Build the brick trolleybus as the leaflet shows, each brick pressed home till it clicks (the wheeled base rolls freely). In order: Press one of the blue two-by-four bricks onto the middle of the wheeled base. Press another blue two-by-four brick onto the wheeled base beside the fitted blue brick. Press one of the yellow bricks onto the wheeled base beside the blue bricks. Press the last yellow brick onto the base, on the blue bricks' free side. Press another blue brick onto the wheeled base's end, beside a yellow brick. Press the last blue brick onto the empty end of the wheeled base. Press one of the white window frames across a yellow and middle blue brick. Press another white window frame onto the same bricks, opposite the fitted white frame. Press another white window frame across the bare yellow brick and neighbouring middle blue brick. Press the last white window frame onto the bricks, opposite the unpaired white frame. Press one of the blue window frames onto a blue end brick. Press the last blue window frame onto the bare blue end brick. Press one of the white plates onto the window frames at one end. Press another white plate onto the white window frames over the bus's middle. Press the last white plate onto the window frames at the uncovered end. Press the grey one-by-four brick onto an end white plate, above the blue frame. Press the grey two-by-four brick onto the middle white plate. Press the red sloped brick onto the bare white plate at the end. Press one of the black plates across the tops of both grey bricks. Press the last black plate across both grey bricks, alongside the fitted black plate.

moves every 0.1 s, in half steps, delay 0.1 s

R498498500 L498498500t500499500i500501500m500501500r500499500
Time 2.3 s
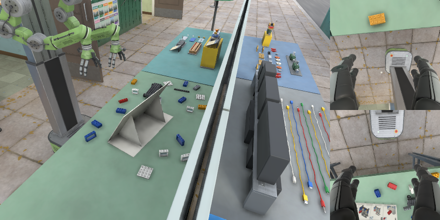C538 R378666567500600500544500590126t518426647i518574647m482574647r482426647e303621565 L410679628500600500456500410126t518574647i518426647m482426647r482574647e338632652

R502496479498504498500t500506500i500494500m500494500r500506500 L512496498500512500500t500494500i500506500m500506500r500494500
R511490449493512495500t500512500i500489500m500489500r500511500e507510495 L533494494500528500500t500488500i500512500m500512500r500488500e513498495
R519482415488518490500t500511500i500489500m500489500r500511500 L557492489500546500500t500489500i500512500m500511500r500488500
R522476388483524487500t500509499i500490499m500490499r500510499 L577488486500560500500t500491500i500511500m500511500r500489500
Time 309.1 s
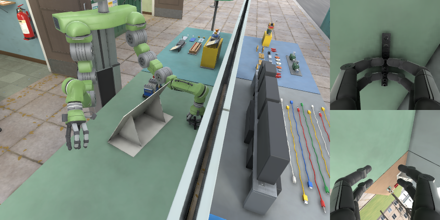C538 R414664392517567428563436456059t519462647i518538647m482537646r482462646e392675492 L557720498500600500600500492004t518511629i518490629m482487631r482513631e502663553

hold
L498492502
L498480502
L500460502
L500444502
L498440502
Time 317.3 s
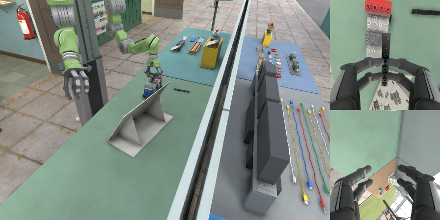C538 R411623428529567432569436467059t519462647i518538647m482537646r482462646e371633523 L481680572506600498596494471004t518511629i518490629m482487631r482513631e428645625

L446542518502510500500
L469538510500506500500
L489524504
L496508503
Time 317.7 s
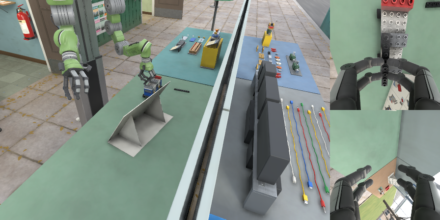C538 R411623428529567432569436467059t519462647i518538647m482537646r482462646e371633523 L473687574506600498594494466004t518511629i518490629m482487631r482513631e422649630

hold
hold
hold
L499502504500502500500
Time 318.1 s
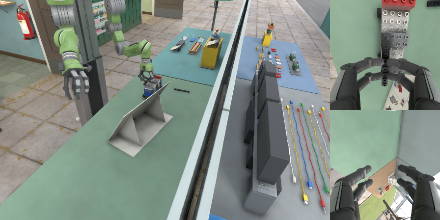C538 R411623428529567432569436467059t519462647i518538647m482537646r482462646e371633523 L473687574506600498594494466004t518511629i518490629m482487631r482513631e422650630

L497506507498502498500
L499506506
L499504504
L498504502
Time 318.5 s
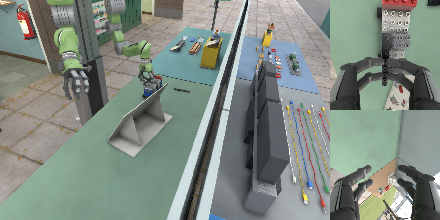C538 R411623428529567432569436467059t519462647i518538647m482537646r482462646e371633523 L473689575506600497593493465004t518511629i518490629m482487631r482513631e421651631

L498506502
L498506502
L498504502
L498502502
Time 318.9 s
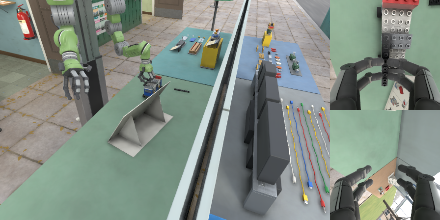C538 R411623428529567432569436467059t519462647i518538647m482537646r482462646e371633523 L473690575506600498594493465004t518511629i518490629m482487631r482513631e421651631

L496502503
L500502502
L504502501
L502506502
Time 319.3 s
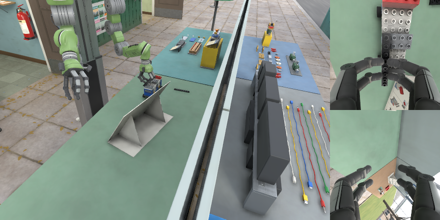C538 R411623428529567432569436467059t519462647i518538647m482537646r482462646e371633523 L473690574506600498593493465004t518511629i518490629m482487631r482513631e421651632

L498510502
L498514502i500512493m500515491r500483489
L501518504500500500500
L501518504
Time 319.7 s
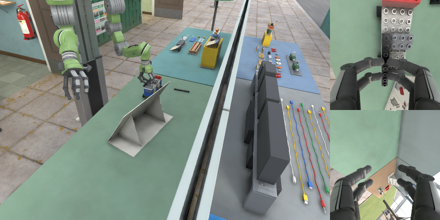C538 R411623428529567432569436467059t519462647i518538647m482537646r482462646e371633523 L473691574507600497593493465005t518511629i518490629m482487630r482513631e421652631

L499520504
L499522504
L501520506
L501510506
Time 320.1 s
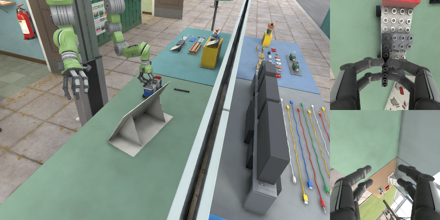C538 R411623428529567432569436467059t519462647i518538647m482537646r482462646e371633523 L473692574508600497593492465005t518511628i518490628m482487630r482513631e421652632

L501498506
hold
L499498504
hold
